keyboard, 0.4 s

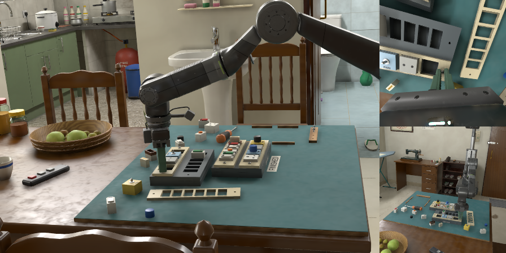R -111 510 1459, 0 100 0, 12 0 -99, 7. Base. Camera 573, -2 26 96, 100 7 0

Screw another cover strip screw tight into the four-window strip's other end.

> w1 q11 z15
